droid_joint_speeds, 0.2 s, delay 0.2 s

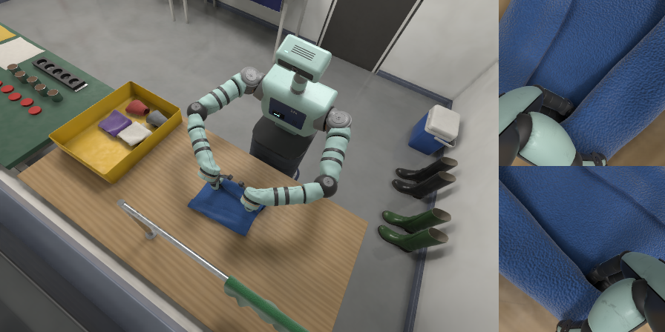R joints 88 40 -75 75 134 -112 90, 502 -101 838, -79 0 -61, 61 0 -79, 27, tips 13 20 104, 18 59 105, 3 59 105. L joints 89 37 -75 72 134 -112 90, 503 79 838, -79 1 -62, -62 1 79, 25, tips 13 -21 105, 18 -58 105, 3 -58 105. Torso joints 177. Base. Camera 928 199 1832, -49 -20 -85, -53 84 10

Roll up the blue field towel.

[0.03, 0.02, 0.02, 0.05, -0.18, 0.07, 0.01, 0.54, 0.000, -0.011, 0.000, 0.000, 0.009, 0.000, 0.000, 0.009, 0.000, 0.01, 0.04, 0.03, 0.10, -0.21, 0.11, 0.01, 0.55, 0.000, 0.009, 0.000, 0.000, -0.013, 0.000, 0.000, -0.011, 0.000, 0.000, 0.000, 0.000, 0.00]
